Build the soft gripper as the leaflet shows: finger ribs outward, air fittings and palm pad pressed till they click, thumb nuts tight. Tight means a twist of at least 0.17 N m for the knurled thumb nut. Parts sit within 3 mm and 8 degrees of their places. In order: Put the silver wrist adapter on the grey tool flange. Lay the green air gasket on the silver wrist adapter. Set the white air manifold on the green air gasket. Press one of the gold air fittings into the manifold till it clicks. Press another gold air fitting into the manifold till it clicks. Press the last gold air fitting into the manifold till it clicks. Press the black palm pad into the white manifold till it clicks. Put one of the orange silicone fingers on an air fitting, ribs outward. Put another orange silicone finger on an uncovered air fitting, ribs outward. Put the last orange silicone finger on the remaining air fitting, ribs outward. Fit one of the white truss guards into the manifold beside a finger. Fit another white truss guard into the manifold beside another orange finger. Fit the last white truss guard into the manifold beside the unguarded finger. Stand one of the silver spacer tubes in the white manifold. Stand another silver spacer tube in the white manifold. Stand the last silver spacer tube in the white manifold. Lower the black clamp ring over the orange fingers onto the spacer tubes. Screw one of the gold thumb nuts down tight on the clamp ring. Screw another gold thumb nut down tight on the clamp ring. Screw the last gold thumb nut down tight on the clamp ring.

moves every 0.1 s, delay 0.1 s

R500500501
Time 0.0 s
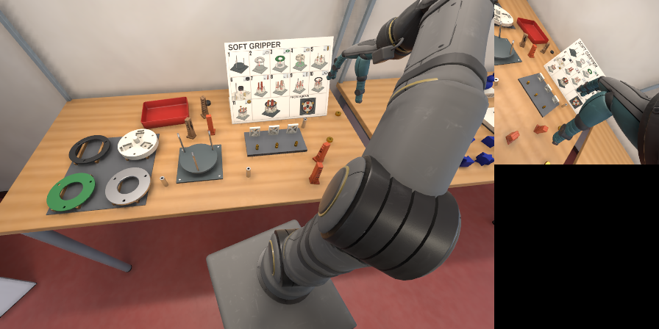C553 R552563356500600500462500593080t513490603i518589604m503590605e526540270

R500497501
R500490501e500491500
R500481501e500482500
R500472501e500474501
R500468501e500472502
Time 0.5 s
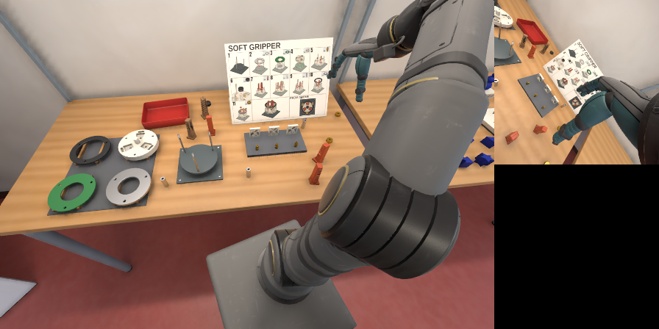C553 R552562356500600500462500593080t513490603i518589604m503590605e526538270

R500468501e500472502
R500472501e500472500
R500480501e500474497
hold
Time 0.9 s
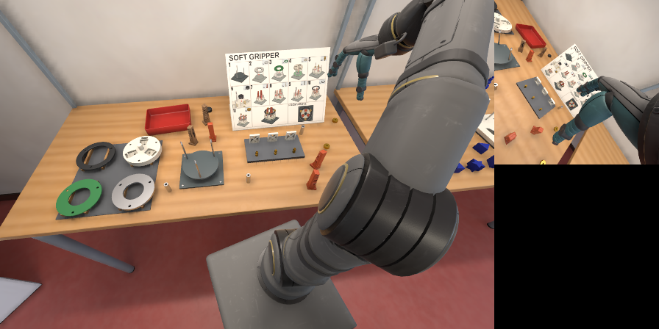C553 R552561356500600500462500593080t513490603i518589604m503590605e526540270

hold
hold
hold
hold
R497501503499500499500
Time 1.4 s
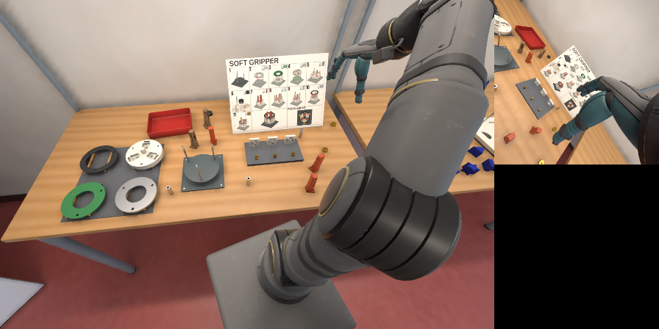C553 R552563356500600500462500593080t513490603i518589604m503590605e526540270

R490505507495500498500
R478512515490500496500
R464520524484501492500
R448528531480501488500
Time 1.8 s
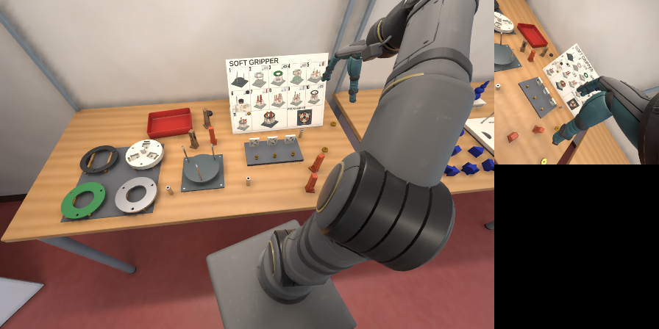C553 R548565359502600494462507592080t513490603i518589604m503590605e526540271

R433535536478502483500
R418541539480503478500
R403547539484503474500
R388550535491503472500e471513552
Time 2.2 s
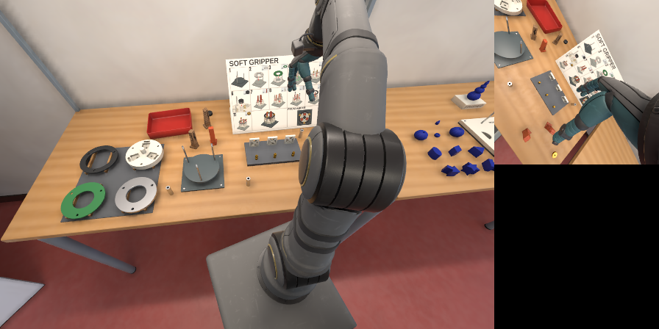C553 R528576369521593470469535588080t513490603i518589604m503590605e523540283

R375553528499502474500e466519551
R364553518508501478500e462524548
R355553505515500486500e456528543
R349550491521499494500e453532537
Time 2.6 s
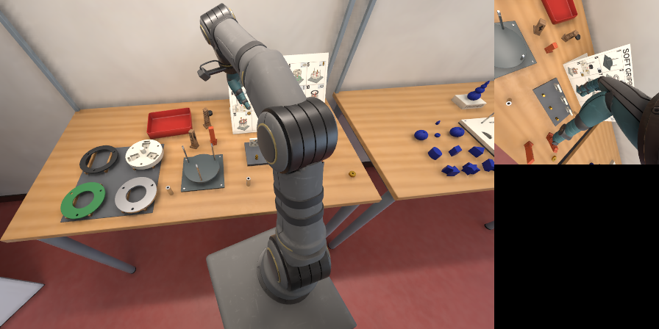C553 R483594378548582469484543589080t513490603i518589604m503590605e509547304

R349545476523499505500e452534529
R355539464523500514500e454536522
R366531455520502522500e457536515
R381524450516504526500e461535510
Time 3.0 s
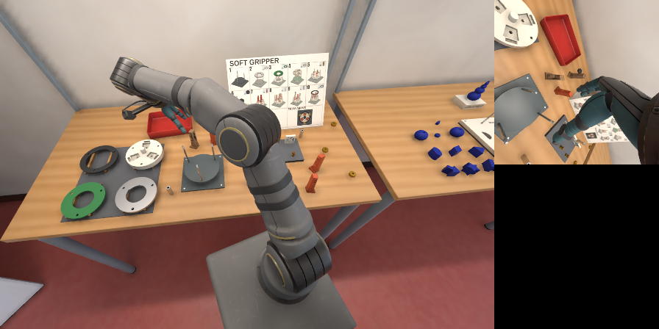C553 R441607371543589488482521596080t513490603i518589604m503590605e497556311

R399517450512505528500e466532506
R417511454508506528500e472528503
R436507462505506525500e478523502
R454504471502506520500e484517500
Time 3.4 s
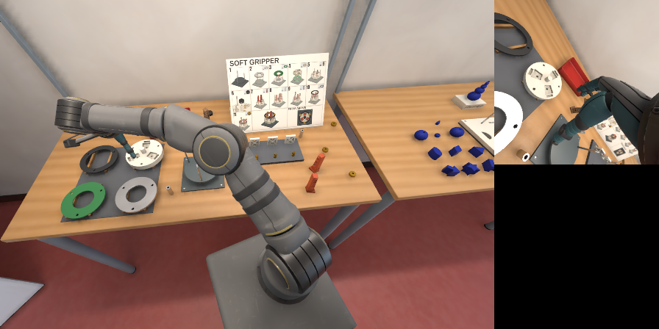C553 R407613356516599499484503599080t513490603i518589604m503590605e485567314

R471502481500504514500e490511500
R485500490e494506500
R494500496500501504500
hold
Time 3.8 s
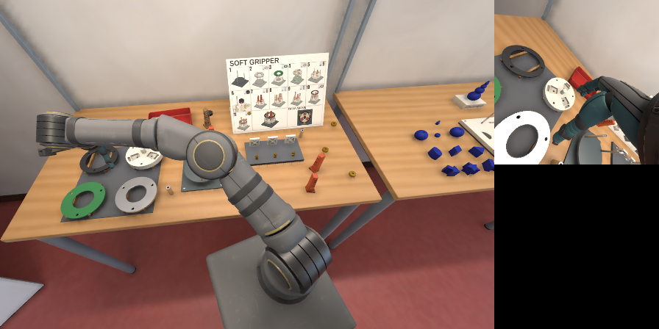C553 R397614350501600500488500599080t513490603i518589604m503590605e480572314

hold
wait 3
R502499501
R502498501
hold
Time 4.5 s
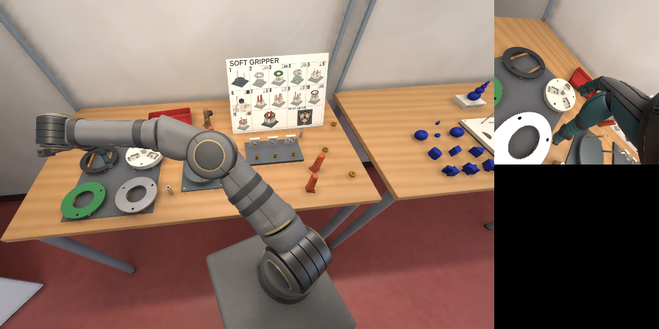C553 R397614350500600500488500599080t513490603i518589604m503590605e480572314

R502498501
hold
hold
hold
R501513500t500501501i500499501m500498500
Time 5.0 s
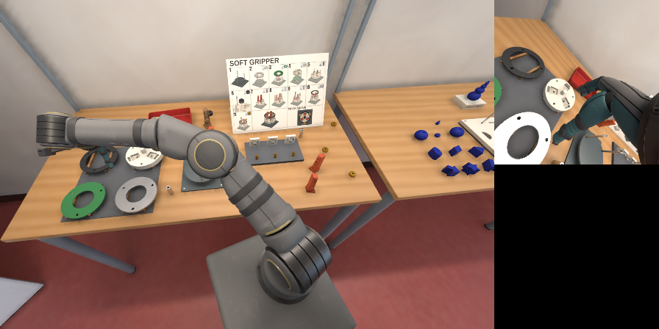C553 R397614350500600500488500599080t513490603i518589604m503590605e481571314

R501526500t500507501i500493501m500493500
R501539500t500511501i500488501m500488500
R501544501t500514501i500489500m500488500
R501545500t500513500i500494499m500488500
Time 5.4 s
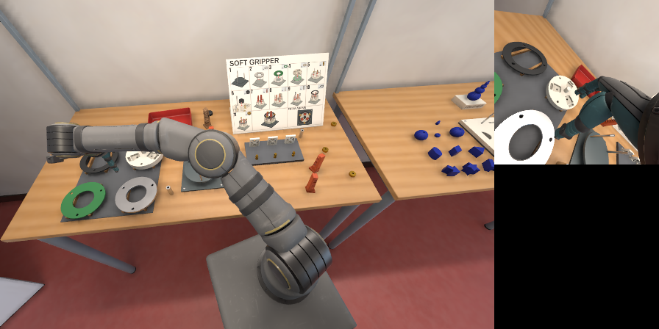C553 R397624350500600500488500599065t513500605i518577606m503579605e481573315

R501544501t500505500i500493499m500495500e497515509
R501542500t500505500i500496500m500495500
R501540501i500496500m500497500
R501536500t500506500i500499500m500498500
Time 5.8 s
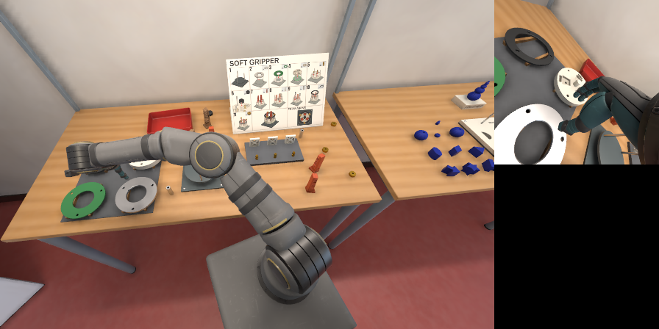C553 R397638350500600500488500599052t513507605i518571606m504572605e480578318

R501530500t501515499i500493500m500496500
R501520500500500500500t500503500i500498500m500498500
R501511500t500497500i500500499m500499500
Ri500503500
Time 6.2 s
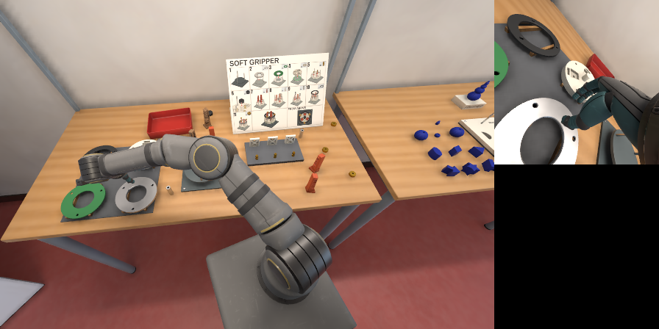C553 R397646350500600500489500599040t513515604i518568606m504569605e479581318

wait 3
Rt500499500
hold
R501499501
hold
hold
R501510502
R501520502
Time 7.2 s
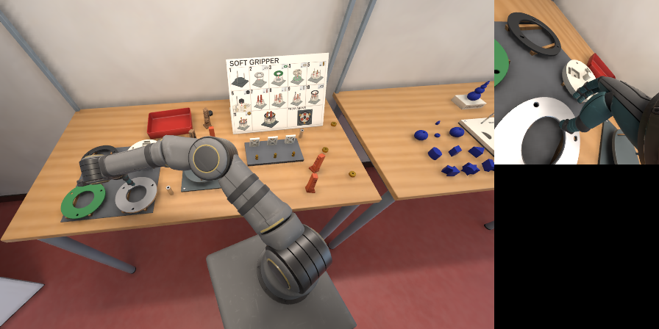C553 R397646350500600500489500599049t513509605i518570606m504570605e479581319

R501526502
R501523501
R501515500
hold
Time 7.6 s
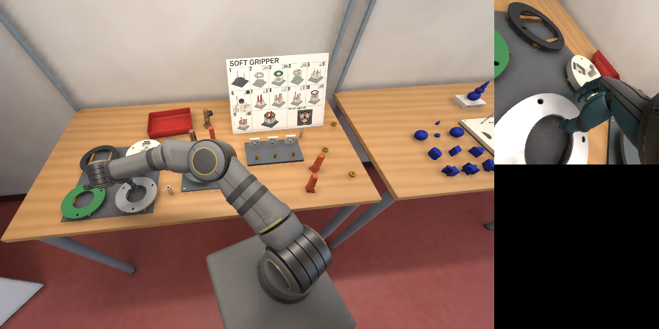C553 R397654350500600500489500599049t513509605i518570606m504570605e478584319

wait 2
R501500501
hold
Rt500505500i500496500m500495500
hold
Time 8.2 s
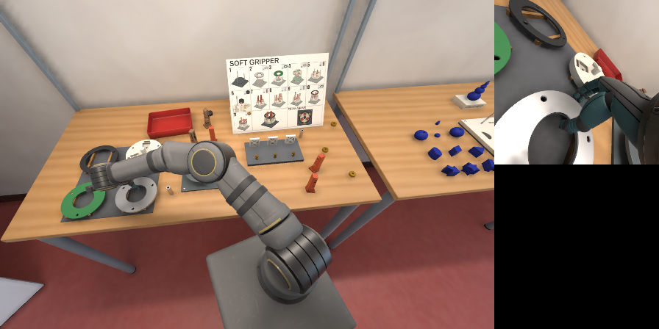C553 R397655350500600500489500599049t513509605i518570606m504570605e478585319

Ri500496500m500495500
Rt500504500i500495500m500495500
Rt500504500i500495500m500495500
Rt500504500i500494500m500495500
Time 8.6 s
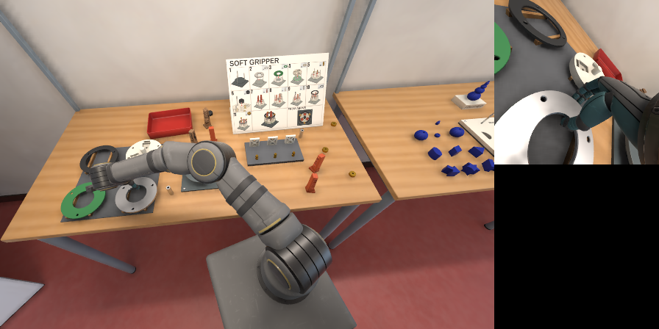C553 R397655350500600500489500599037t513514605i518565606m504563605e478585319

Rt500504500i500494500m500495500
Rt500499500i500494500m500499500
Rt500502500i500498500
Rt500509499i500495499m500497499
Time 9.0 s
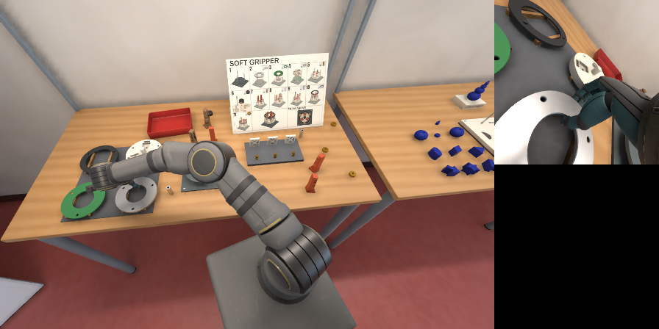C553 R397655351500600500489500599033t513514605i518560606m504560606e478585319

Rt501517496i500492497m500495498
Rt501520495i500489497m500494498
Rm500494498
Rt501519495i499487497m500492498
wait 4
R501493500
R501482500e504495501
R507469503499500500500
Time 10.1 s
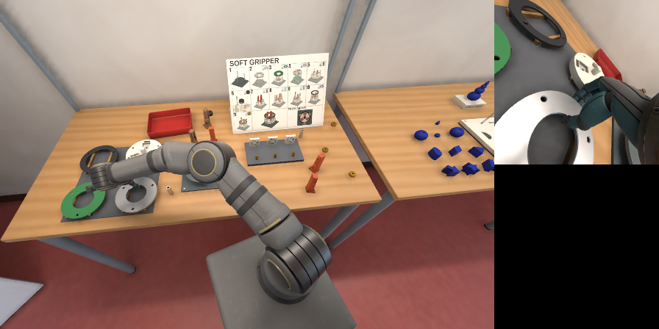C553 R397655350500600500488500599030t513517604i517559605m503559605e478585319

R517458508
R529451514
R538450518499500500500
R545452521498500500500e544465509
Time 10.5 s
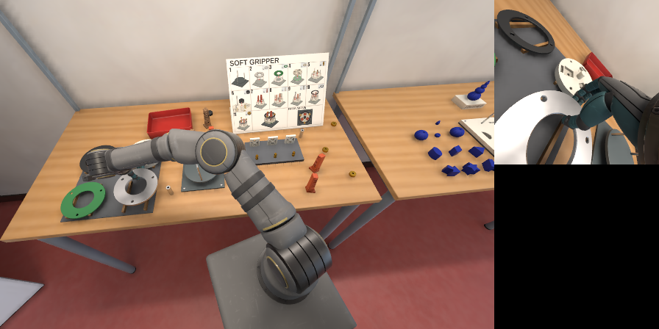C553 R402642353500600500488500599030t513516605i517559605m503559605e483578320

R550454523e548468508
R554458526498500499500
R557462527498500499500
R560468528
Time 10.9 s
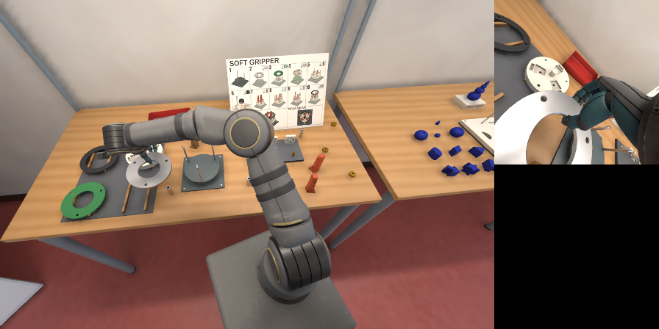C553 R418628360500600499488501599030t513516605i517559605m503559605e498567323

R562475529497500499500
R563483530e550483494
R563491530e547489495
R556501527498501500500
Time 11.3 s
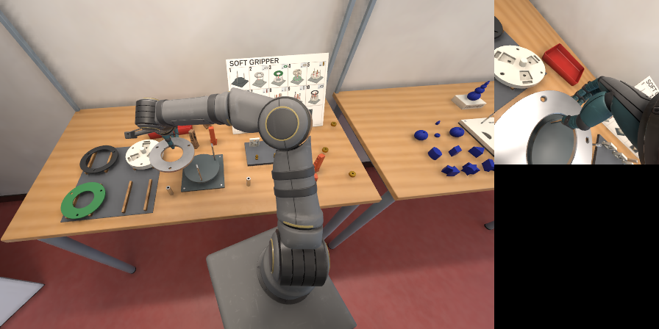C553 R437621370500600497488503599030t513516605i517559605m503559605e514559321

R544511521498501500500
R529514514
R515510507
R507505503499500499500
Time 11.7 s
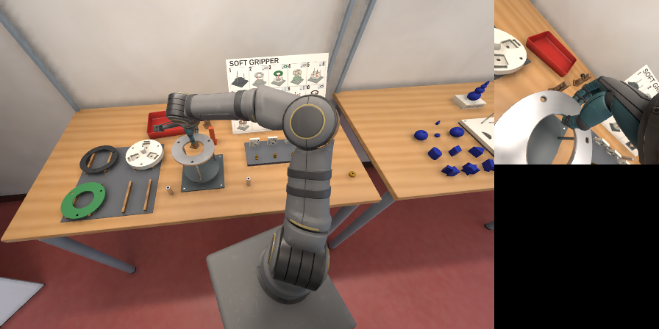C553 R451624376500600495489505599030t513516605i517559605m503559605e526558320

hold
hold
R500499500
hold
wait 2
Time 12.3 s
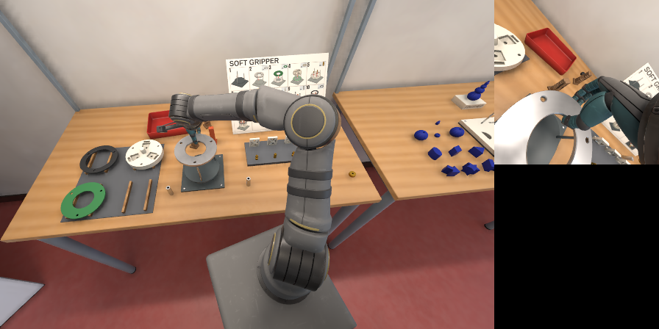C553 R452625376501600495489505599030t513516605i517559605m503559605e526558320

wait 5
R500499500
hold
hold
R500502501500499499500
R501506502500498498500
R501509502
R501510501500499499500
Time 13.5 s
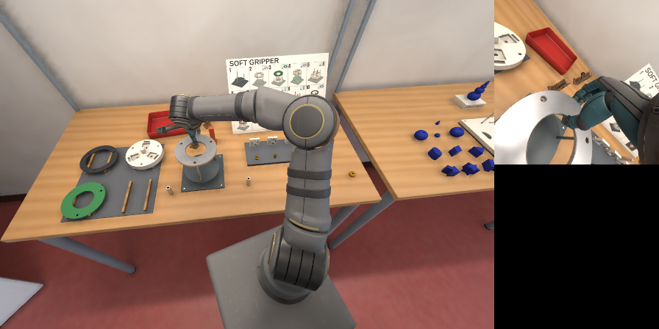C553 R451626377503600495488505599030t513516605i517559605m503559605e525558321

R500510501
R500511500
R500516500
R500521500
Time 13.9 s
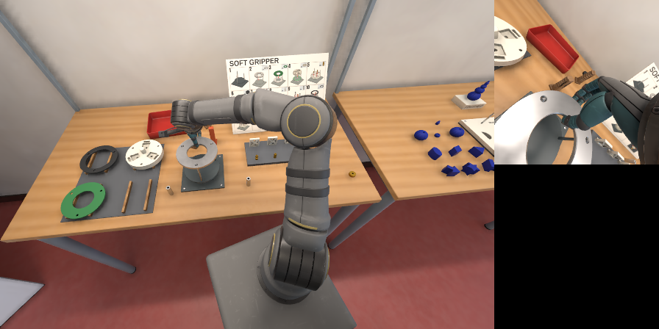C553 R451630377503600496487505599030t513516605i517559605m503559605e524559322

R501525500e498509509
R501527500e498510509
R501528500e497511510
R500528500e496511509
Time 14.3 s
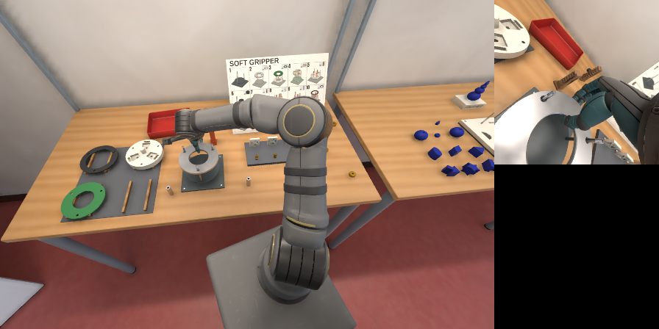C553 R451639377503600496487505599030t513516605i517559605m503559605e523562324

R501528500e496511509
R500526500
R501521500
R501515500
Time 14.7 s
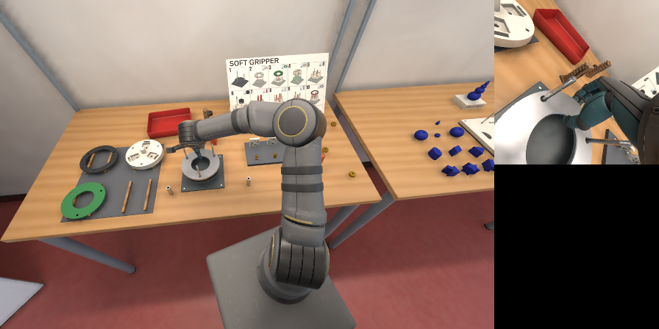C553 R451647377503600495487505599030t513516605i517559605m503559605e522565326

R501508500
hold
hold
hold
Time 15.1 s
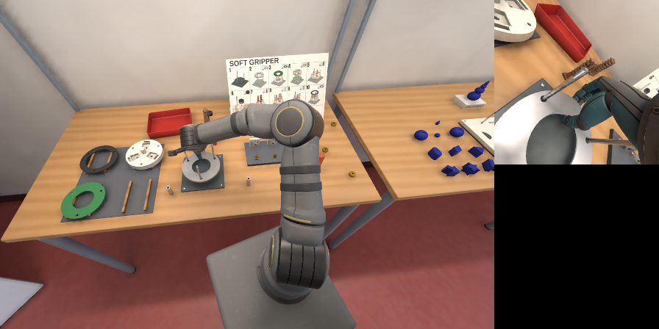C553 R451650377503600496487505599030t513516605i517559605m503559605e521566328

hold
Rt500510498i500494499m500497499
Rt499500500i500499500m500499500
Rt500499500i500501500m500501500
R500498500t500498500i500502500m500502500
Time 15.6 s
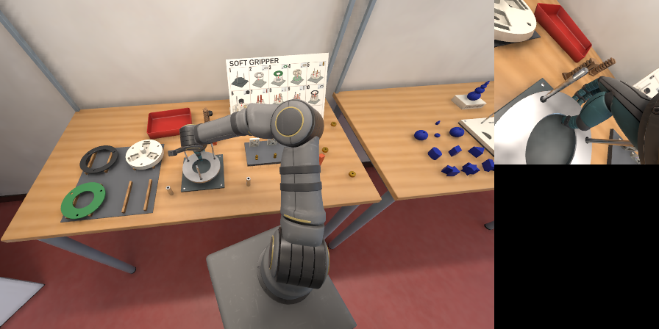C553 R451650377503600495487505599032t513515605i517559606m503560606e522566328

R500489500t500498500i500502500m500502500
R498478499501500500500t500497500i500502500m500503500
R486471493504500501500t500494500i500508500m500508500
R473472487506501502500t500496500e486491492
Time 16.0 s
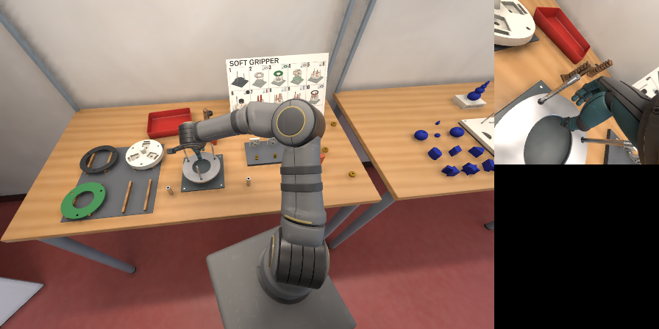C553 R450645376503600496487504599039t512512605i517563606m503564606e521564326

R461479481508501503500e477495495
R457486480509501503500e472500497
R460492481509500502500e471502498
R466495484508500502500
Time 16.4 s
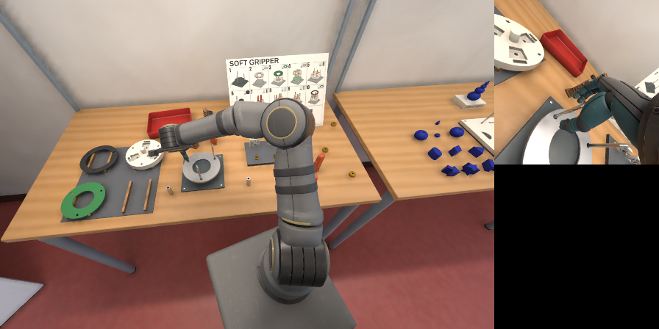C553 R438639371500600505488495599047t512509605i517569606m503569606e514563324

R478497489
hold
hold
hold
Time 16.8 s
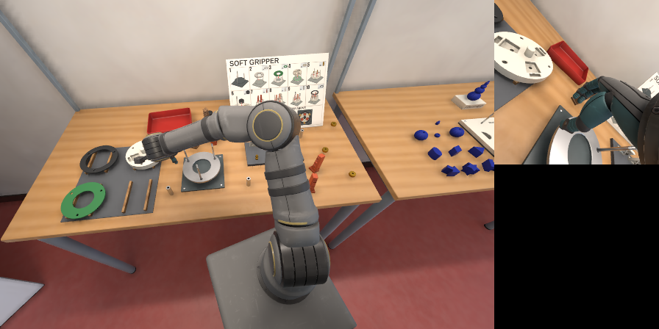C553 R432638368499599510488490599047t512509605i517569606m503569606e510563324

R500500500
hold
B500503499
B500510495
B499521490
B499533485
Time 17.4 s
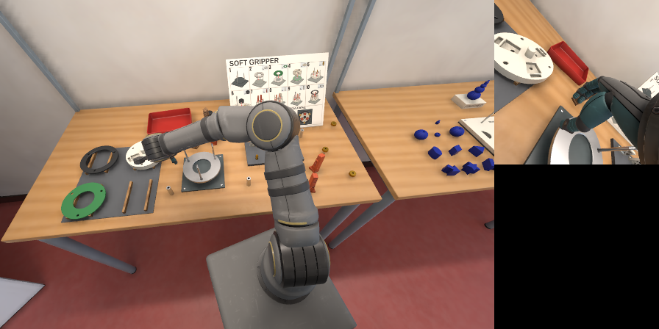C553 R432639368498599510488490599047t512509605i517569606m503569606e509563324

B499543480
B500552476
B500559473
B500565470
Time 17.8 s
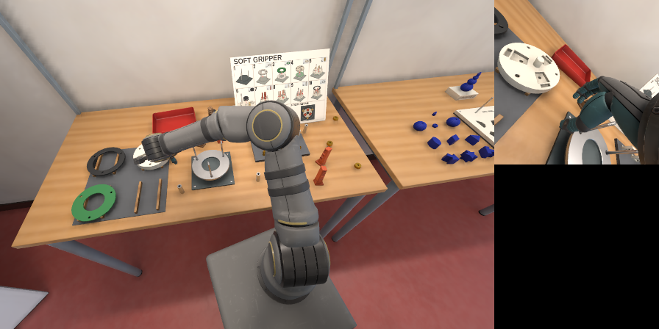C553 R432639368498599510488490599047t512509605i517569606m503569606e509563324

B499569468
B499571467
B500570468
B500568469
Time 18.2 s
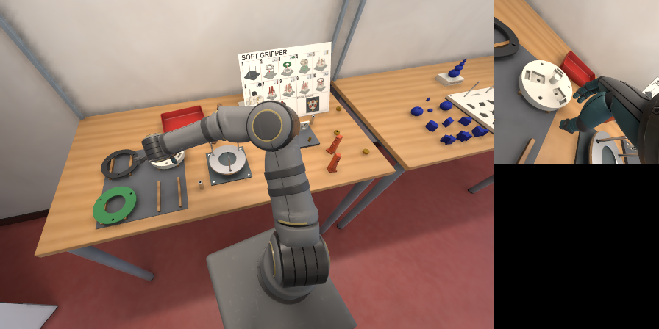C553 R432639368499599510488490599047t512509605i517569606m503569606e509563324

B499563471
R501499501 B499556474
B499548478
B500539482
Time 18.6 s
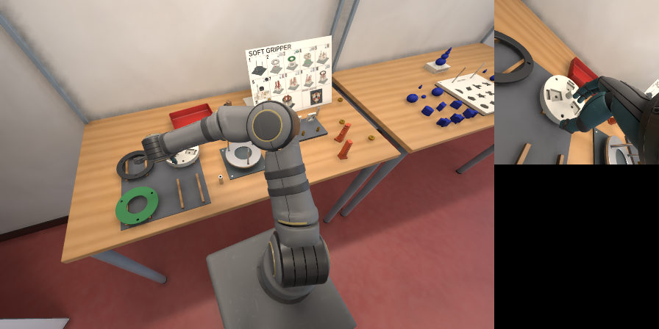C553 R432639368499599510488490599047t512509605i517569606m503569606e510563324

B500529487
B500517492
hold
hold
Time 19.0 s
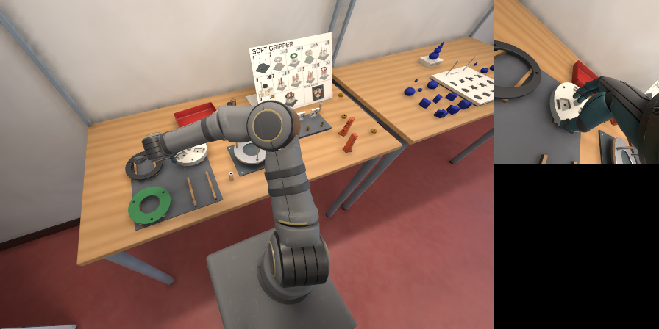C553 R432639368499599510488490599047t512509605i517569606m503569606e510563324

hold
hold
R490503489500497500500
R481506477500494500500
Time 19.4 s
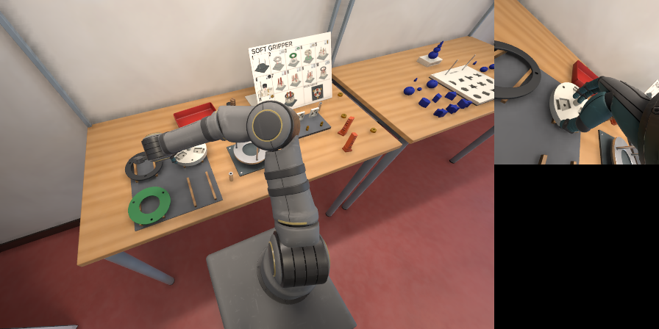C553 R432638368499599510488490599047t512509605i517569606m503569606e509563324

R471509465500491500500
R467511459500489500500
R466511458500489500500e478509499
R467511459500489500500
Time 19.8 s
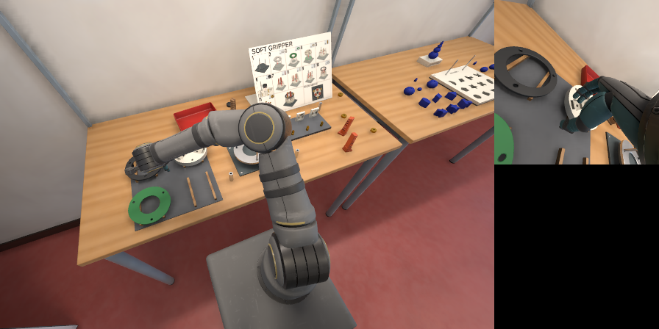C553 R423641357498599510479490597047t512509605i517569606m503569606e503565323

R468510462500490500500
R470510464500490500500
R473508467500491501500
R478507472500492501500
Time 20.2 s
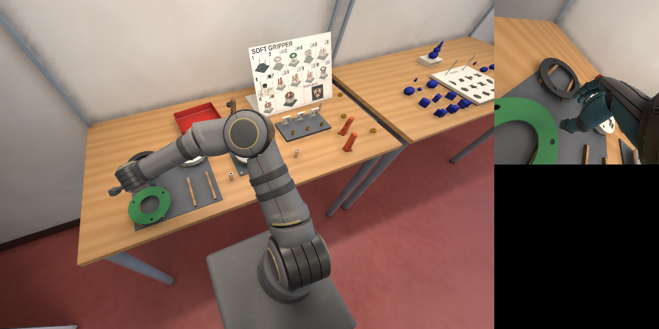C553 R414644346497599510469490595047t512509605i517569606m503569606e497567323

R485505481
hold
hold
hold
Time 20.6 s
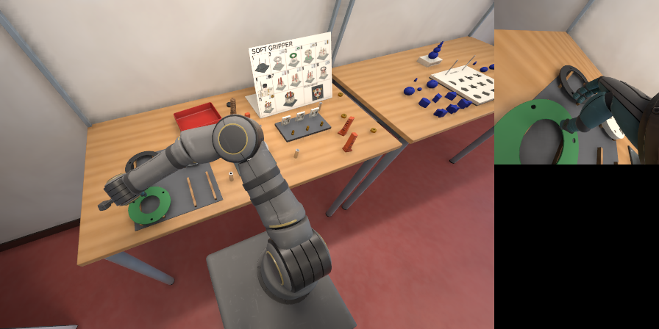C553 R408647339496599510463489592047t512509605i517569606m503569606e492569321

hold
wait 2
R501507502500499500500
R501514502
R501520502e496512506
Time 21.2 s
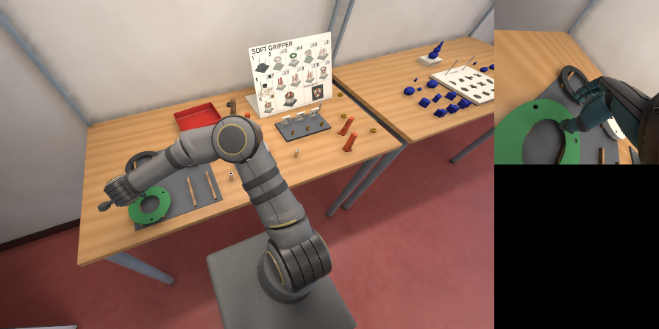C553 R407648339496599510462489592047t512509605i517569606m503569606e492569321

R501521502
R501519501
R501515501
R500509500
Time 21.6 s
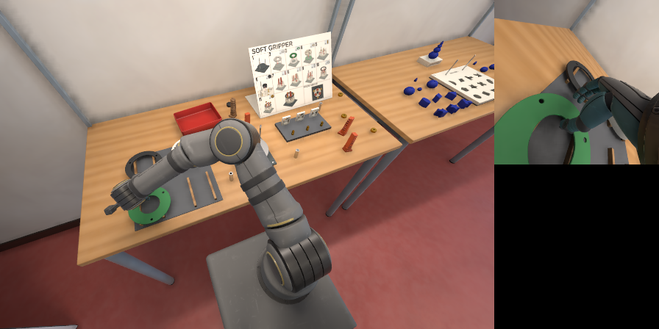C553 R407654339496599510462489592047t512509605i517569606m503569606e491573323

hold
hold
hold
Rt500504500i501497500m500497500
Rt500506500i501492500m500491500
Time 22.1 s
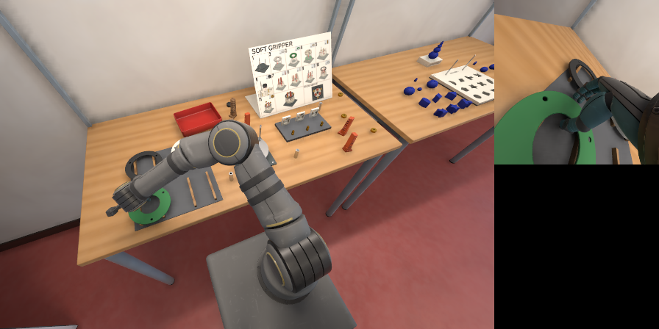C553 R407656339496599510462489592047t512509605i517569606m503569606e490574323

Ri500490500m500495500
Rt500505500i500495500m500494500
Rt500504500i500496500m500496500
Rt500504500i500499500
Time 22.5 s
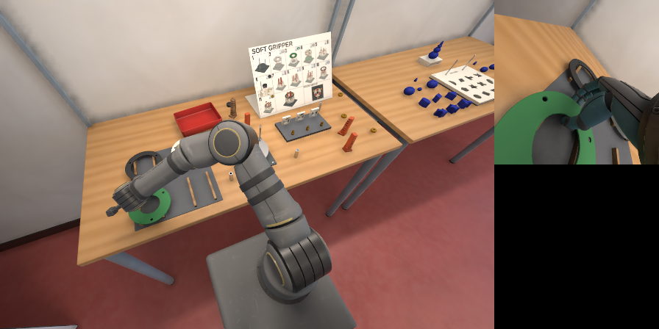C553 R407656339496599510462489592034t513515605i518561606m503562606e490574323

Rt500502499i500496499m500499499
Rt501506499i500494499m500499499
Rt501507499i500494499m500498499
Rt501508499i500494499
Rm500497500
Ri499494499
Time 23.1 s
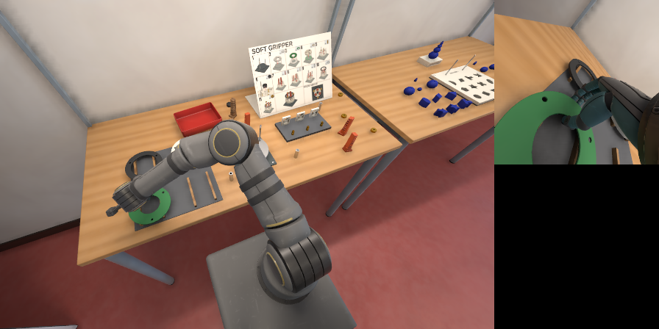C553 R407656339496599510462489592031t513516604i518559606m503560605e490574323

hold
hold
hold
hold
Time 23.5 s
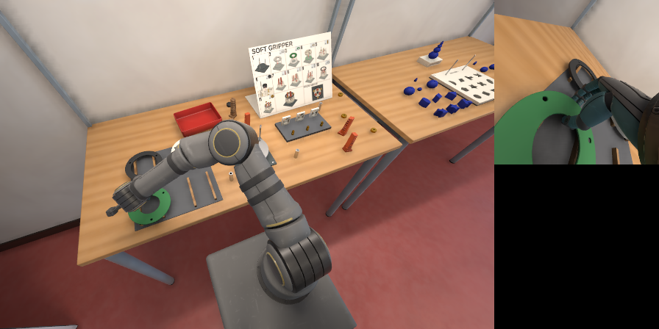C553 R407656339496599510462489592030t513516604i517559606m503559606e490574323

R501497501
R503487502
R507475504
R518465511
R531462519
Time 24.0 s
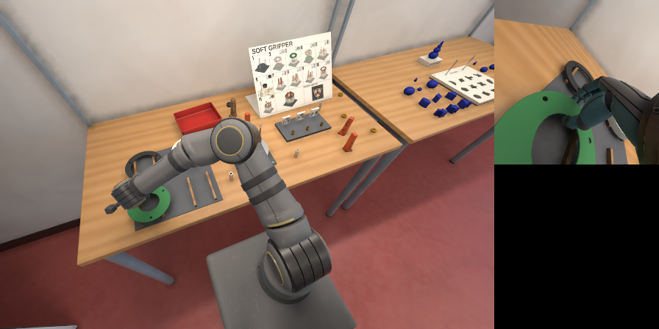C553 R408652340496599510462489592030t513516605i517559606m503559606e491572323

R543462528e547469498
R550464533e553470495
R554466535t500508499e555471491
R556468536e554473485
